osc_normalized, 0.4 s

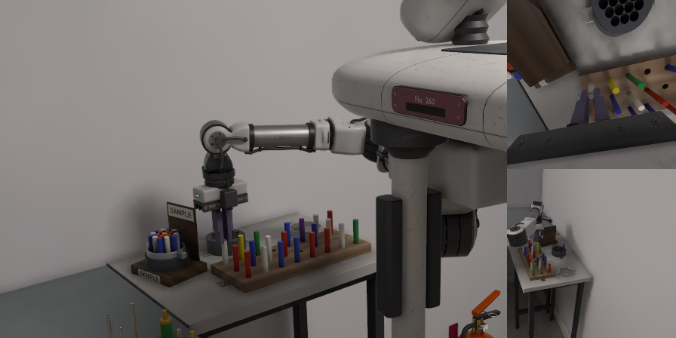R 694 224 86, -1 0 -100, 19 -98 0, 10. Camera -630 677 576, 90 -36 -24, -39 -92 -6

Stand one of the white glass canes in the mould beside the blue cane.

[0.114, -0.029, 0.348, 0.000, 0.000, 0.000, 1.00]
